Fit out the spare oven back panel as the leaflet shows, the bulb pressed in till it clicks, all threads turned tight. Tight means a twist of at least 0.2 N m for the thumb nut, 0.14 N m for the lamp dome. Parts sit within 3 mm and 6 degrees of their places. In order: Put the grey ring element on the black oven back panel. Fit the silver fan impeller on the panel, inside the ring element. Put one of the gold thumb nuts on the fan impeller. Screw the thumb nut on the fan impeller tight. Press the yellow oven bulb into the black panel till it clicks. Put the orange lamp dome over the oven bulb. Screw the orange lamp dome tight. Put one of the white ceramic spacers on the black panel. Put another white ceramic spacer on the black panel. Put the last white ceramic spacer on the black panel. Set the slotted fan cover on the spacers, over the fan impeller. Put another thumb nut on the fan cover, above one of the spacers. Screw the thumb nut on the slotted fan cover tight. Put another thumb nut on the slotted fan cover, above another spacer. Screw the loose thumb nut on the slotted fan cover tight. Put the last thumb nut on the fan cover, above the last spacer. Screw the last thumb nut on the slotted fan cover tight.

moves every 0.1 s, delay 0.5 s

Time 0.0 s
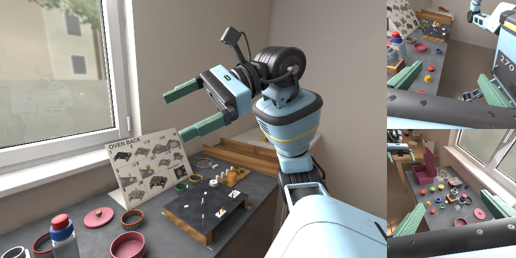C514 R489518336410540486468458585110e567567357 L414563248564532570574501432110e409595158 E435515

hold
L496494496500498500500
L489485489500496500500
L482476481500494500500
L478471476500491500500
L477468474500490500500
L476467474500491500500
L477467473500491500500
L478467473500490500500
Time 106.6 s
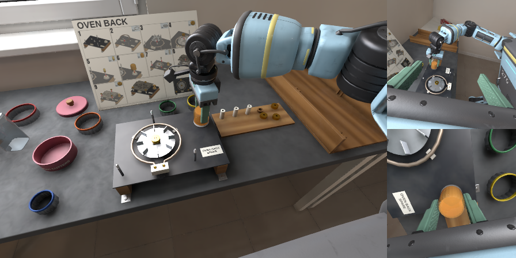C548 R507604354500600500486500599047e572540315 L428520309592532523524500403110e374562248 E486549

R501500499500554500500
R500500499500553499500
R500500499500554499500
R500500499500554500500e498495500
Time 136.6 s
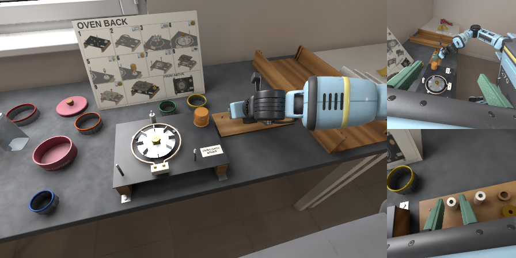C548 R538617373485571569598500521030e610551301 L428520309592532523524500403110e374562248 E486549

hold
R500486500
R498472497
R487469485
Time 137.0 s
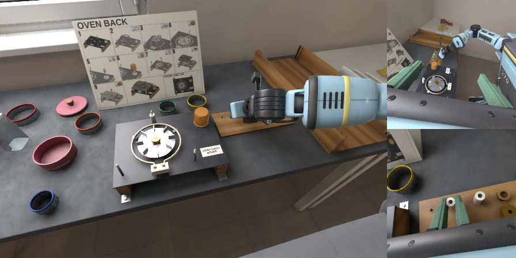C548 R538617373485571569598500521015e610551301 L428520309592532523524500403110e374562248 E486549

R476473473e493488505
R469478467e489490508
R468482465e484494510
R468485464e479493512
R468486464
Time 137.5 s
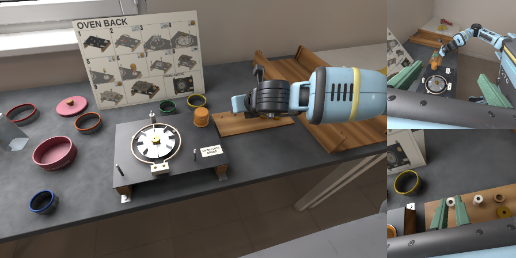C548 R537609371485571569598500521015e611549301 L428520309592532523524500403110e374562248 E486549

R468487464
R467487463
R467489463e463493514
R467490463500500499500e460492514
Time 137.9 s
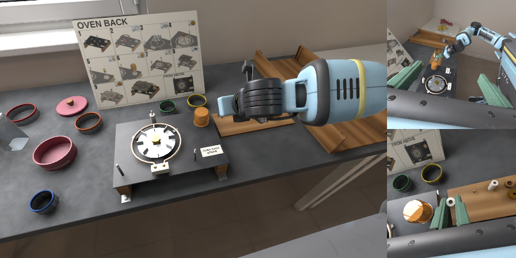C548 R524599357485571569598500521015e607545304 L428520309592532523524500403110e374562248 E486549

R467492464e457495512
R468493465e455497509
R474496471e463498506
R482499480
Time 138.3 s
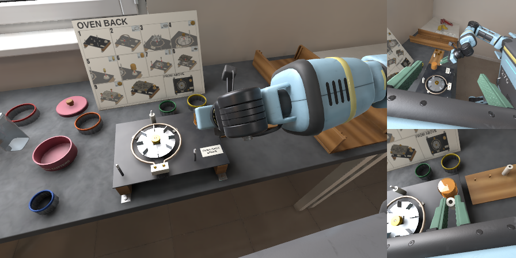C548 R509594341485571569598501521015e595542309 L428520309592532523524500403110e374562248 E486549

R491500490
hold
hold
hold
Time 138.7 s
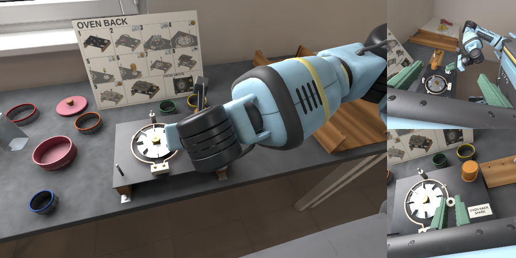C548 R495590325486571569598500521015e576540315 L428520309592532523524500403110e374562248 E486549

R509501498
R518503495
R521504495500500501500
R518505496
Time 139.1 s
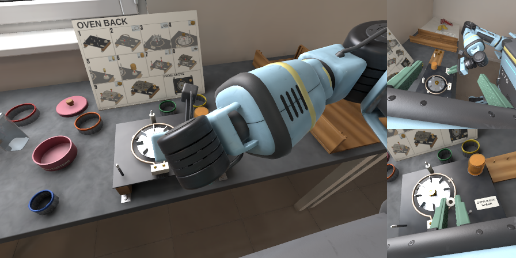C548 R491590321486571569598500521015e568540315 L428520309592532523524500403110e374562248 E486549

R511507498
R504509499
R501506500
hold
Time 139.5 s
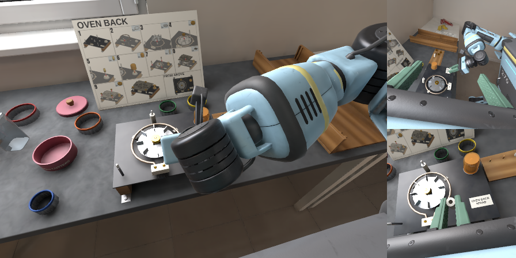C548 R496591320485571569598500521015e572540315 L428520309592532523524500403110e374562248 E486549

hold
hold
R500511500e498504500
R499521500e498510501
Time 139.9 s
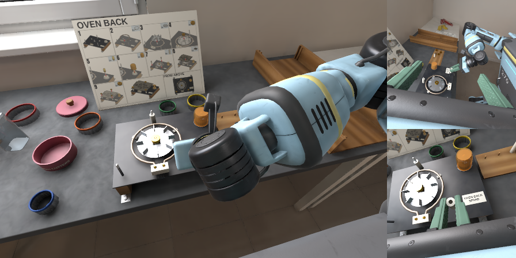C548 R500593319485571569598501521015e577543315 L428520309592532523524500403110e374562248 E486549

R499524500e498513501
R500521500
R500516500
R500510500
R500505500
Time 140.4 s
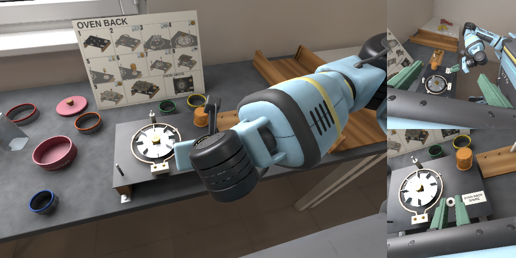C548 R500596319485571569598500521015e576544315 L428520309592532523524500403110e374562248 E486549

hold
hold
R500501500500500500512
hold
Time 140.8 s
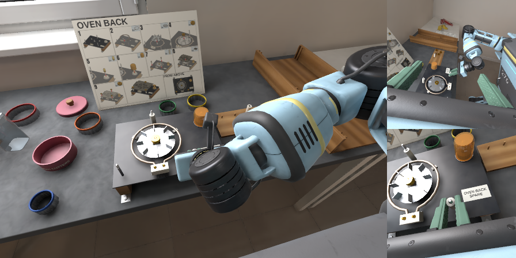C548 R500605319485571569598500521015e575549315 L428520309592532523524500403110e374562248 E486549

hold
hold
hold
hold
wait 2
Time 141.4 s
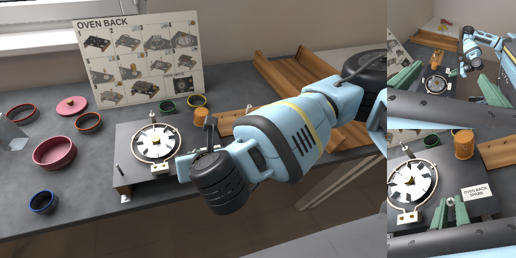C548 R500606319485571569598500521016e575550315 L428520309592532523524500403110e374562248 E486549

R500485501
R503470503
R514469515e527477496
R525478528e541481490
R532488536e549490485
R535498539501499500500e550497482
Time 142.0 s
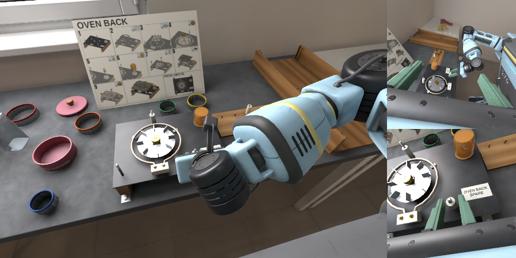C548 R500606319485571569598500521027e575550315 L428520309592532523524500403110e374562248 E486549

R535505539e547501480
R535507539e540504479
R535508539e534502480
R535513538501500500500e528505482
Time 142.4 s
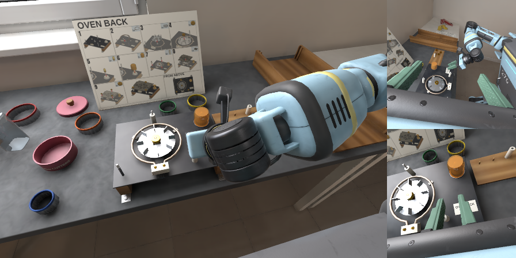C548 R508594328485571569598501521027e586542313 L428520309592532523524500403110e374563248 E486549

R534511538e524506483
R534511538e519506485
R534514538e515504488
R532515536501500501503e512503490
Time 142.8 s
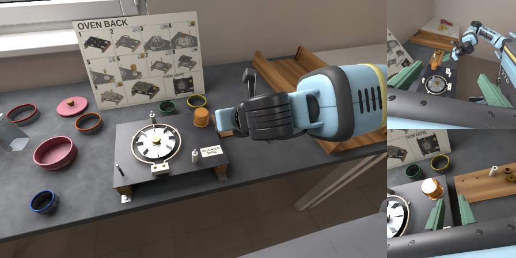C548 R524596345485570569598500522027e606543304 L428520309592532523524501403110e374563248 E486549

R526511530
R520507522
R510504511
R503501503
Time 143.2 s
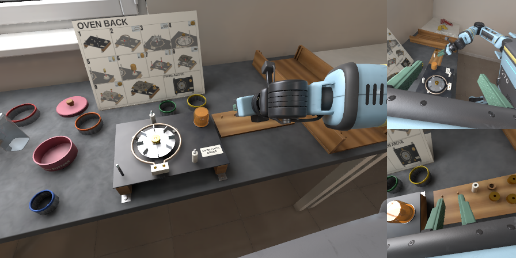C548 R540602362485570570598500522027e616544297 L428520309592532523524500403110e374563248 E486549

hold
hold
R500508503
R500516505500501500500
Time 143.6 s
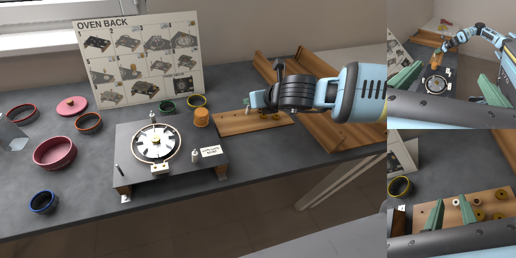C548 R550606373484569571598500522030e620546294 L428520309592532523524500403110e374563248 E486549

R500518504
R499516502
R500514501
R500513500
R500507500
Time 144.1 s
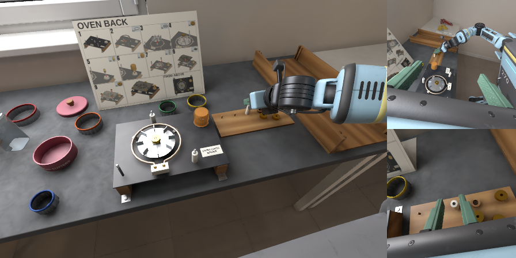C548 R551609374484569571598500522030e620547294 L428520309592532523524500403110e374563248 E486549

hold
R500500500
R500500500500500500470
hold
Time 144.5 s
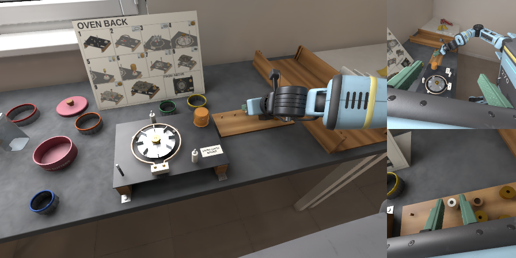C548 R551615375485569571598500521030e618550295 L428520309592532523524500403110e374563248 E486549

hold
hold
hold
hold
R499485499e501490500
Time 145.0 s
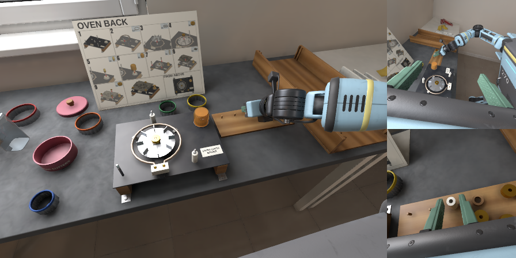C548 R551617375485569571598500521024e617551295 L428520309592532523524500403110e374563248 E486549

R495470496501499499500e504483498
R481469485500496499500
R468478473500493500500
R460485468500491500500
R458488466500490500500e491494508
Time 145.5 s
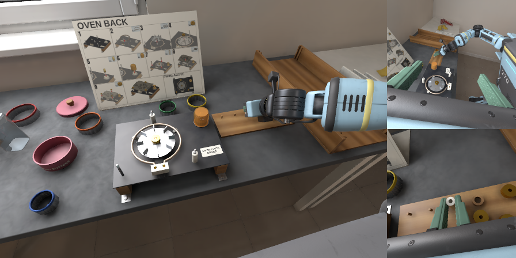C548 R551616375485569571598500521015e617551295 L428520309592532523524500403110e374562248 E486549

R457489465500490500500e486493511
R458489466500490500500e484495512
R458490466499490500500e482496513
R458491465499490500500e479497514
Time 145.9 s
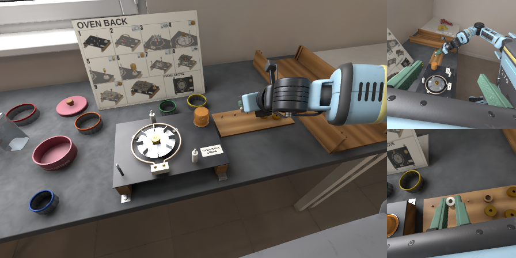C548 R540604367480569570596500528015e618545295 L428520309592532523524500403110e374562248 E486549

R457490465500490501500e474496515
R457491465500490501500e472495515
R458492465500490500500e468496515
R458492465500491500500e464497515
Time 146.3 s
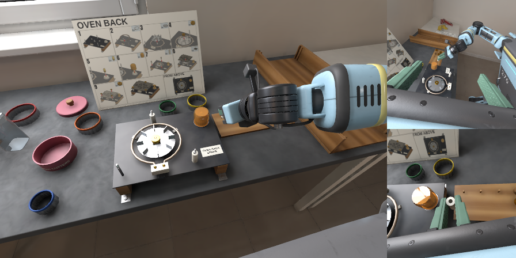C548 R521599352469569566590499543015e612543300 L428520309592532523524500403110e374562248 E486549

R458493465500491500500e463496515
R458493465500490500500e459495512
R458494465500490500500e457496510
R457493465500490501500e457496508
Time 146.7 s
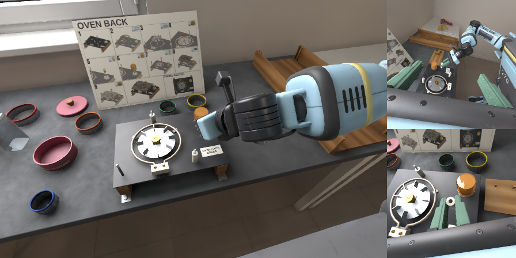C548 R502595337460569561583500556015e601542307 L428520309592532523524500403110e374563248 E486549

R458497465500490500500e456499506
R459494467500490500500e458497503
R467498472500492500500e465499501
R477500480500495500500
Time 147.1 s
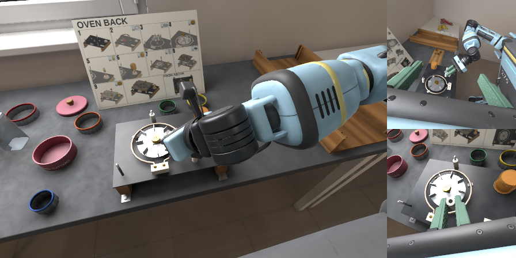C548 R483592322451568554574500567015e584540313 L428520309592532523524500403110e374563248 E486549

R488501489
hold
hold
hold
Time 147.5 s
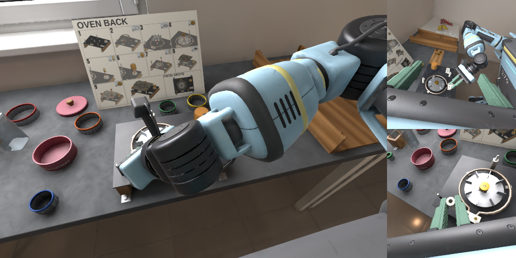C548 R465590307444569546564500577015e565538315 L428520309592532523524500403110e374562248 E486549

R493502506
R485504511
R483505512
R486505510501500501500
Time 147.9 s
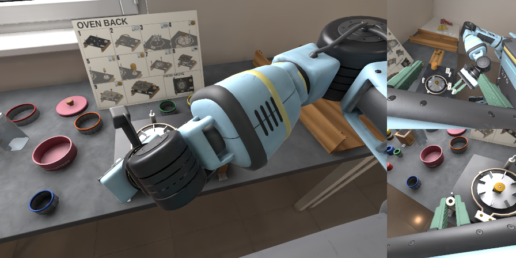C548 R460590303443569545561500579015e557539315 L428520309592532523524500403110e374562248 E486549

R492507506
R497508502e498503500
R499505500
hold
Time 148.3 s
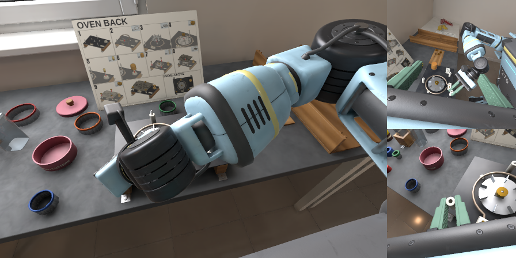C548 R456591306443569545562500579015e556540315 L428520309592532523524500403110e374562248 E486549

hold
hold
R500511500
R500521501
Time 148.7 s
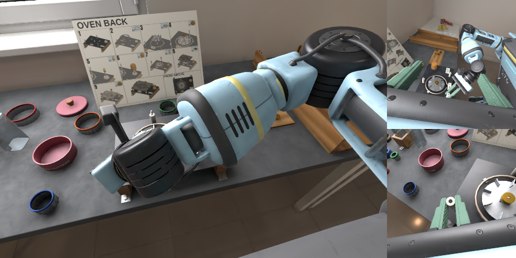C548 R453594308442568546562499579015e553542315 L428520309592532523524500403110e374562248 E486549

R499524501
R499521500e498512500
R499517500
R499511501
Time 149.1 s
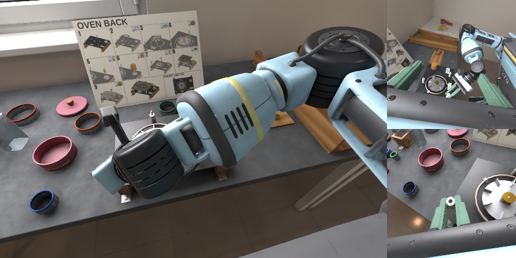C548 R453595308442568546562499579015e553542315 L428520309592532523524500403110e374563248 E486549

hold
hold
hold
R500500500
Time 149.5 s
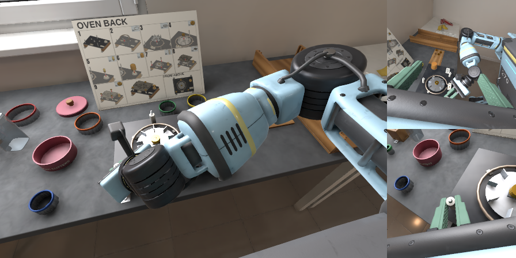C548 R453604308442568546562499579015e552548315 L428520309592532523524500403110e374562248 E486549

hold
hold
hold
R499500500500500500512
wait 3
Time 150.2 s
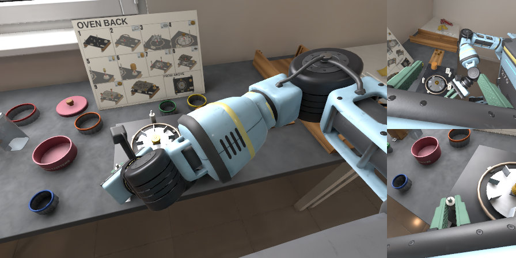C548 R453606308442568546562499579015e552550315 L428520309592532523524500403110e374562248 E486549

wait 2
R501485501
R502471504
R506471514498505499500e507477501
R511479524495511498500e507480500
R516485534493515497500e513485501
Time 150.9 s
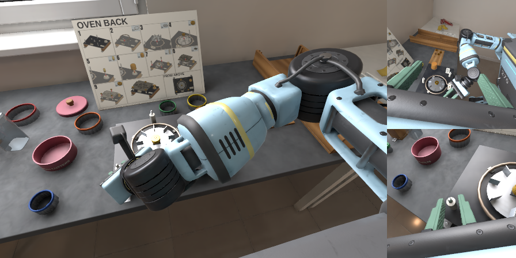C548 R453606308442568546562499579027e552550315 L428520309592532523524500403110e374562248 E486549

R520488541493516497496e513489500
R519491541493516497500e511491500
R518492538494515497500
R516495532493516497500
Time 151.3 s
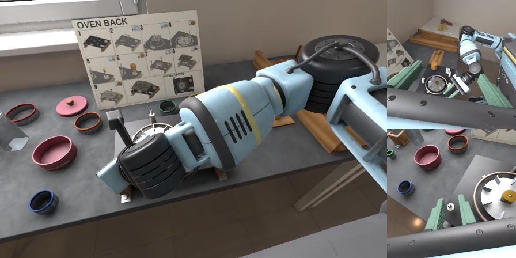C548 R454597311444569546564500577027e554544315 L428519309592532523524500403110e374562248 E486549

R515493529493517497500
R515494528493517497500
R515494529493517497495
R516493532493517497500
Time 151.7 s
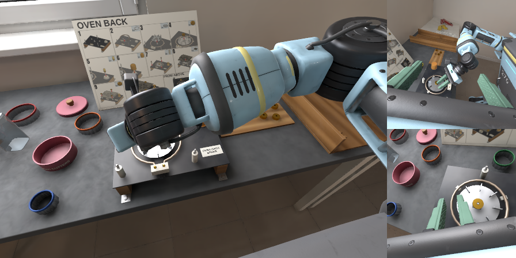C548 R462591327458576550580505560023e559538315 L428520309592532523524500403110e374562248 E486549

R517493533493518497500
R517493534493518497500
R517492534493517497500
R517492534493517497500
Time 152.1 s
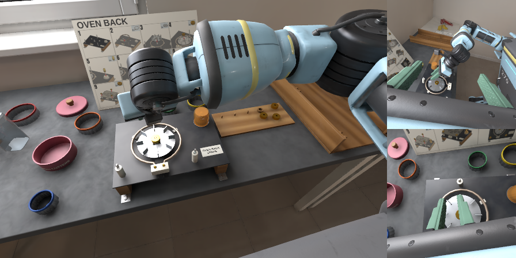C548 R470588341474583550592507538023e560536315 L428519309592532523524500403110e374562248 E486549

R517492533493516497495
R514493527494513497500
R510495520496510498500
R505498510
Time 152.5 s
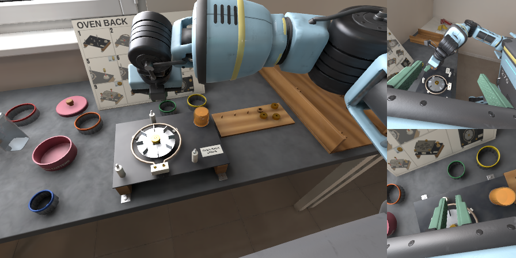C548 R477585355490589545599505511018e557535315 L428519309592532523524500403110e374562248 E486549

R502499503500502500500
hold
hold
hold
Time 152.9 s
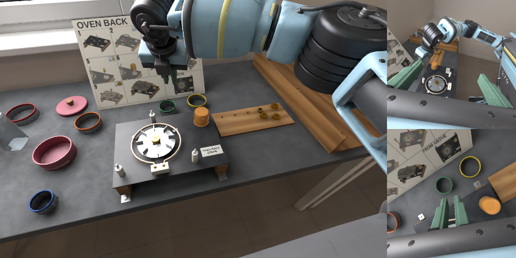C548 R485582368504594535599501487013e551534314 L428519309592532523524500403110e374562248 E486549

hold
hold
B501502501
B502505502
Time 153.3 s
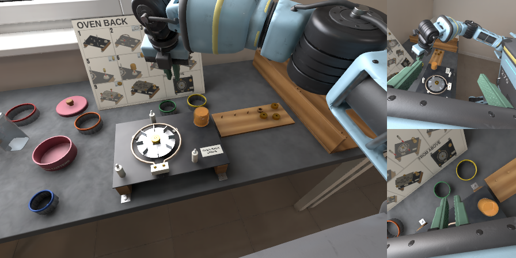C548 R486581371506594533598500482013e548534314 L428519309592532523524500403110e374562248 E486549

B504508503
B505510504
B506512505
B507514506
B509516507
B510519507
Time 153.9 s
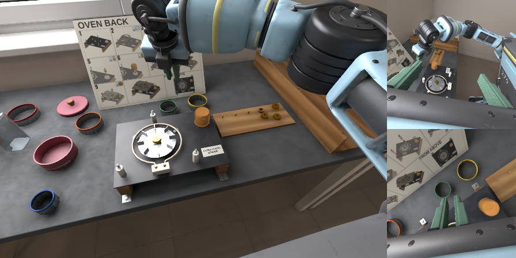C548 R486581371506594533598500482013e548534314 L428519309592532523524500403110e373562248 E486549

B510521508
B511523509
B513525511
B514527511
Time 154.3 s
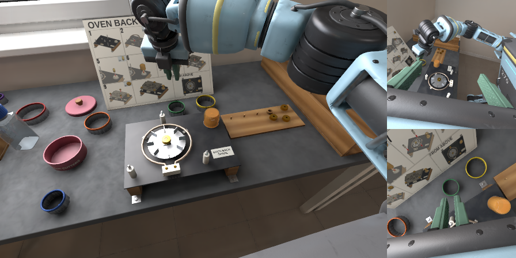C548 R486581371506594533598500482013e548534314 L428519309592532523524500403110e374562248 E486549

R499501501 B514528512
B515530512
B516532513
B516533513
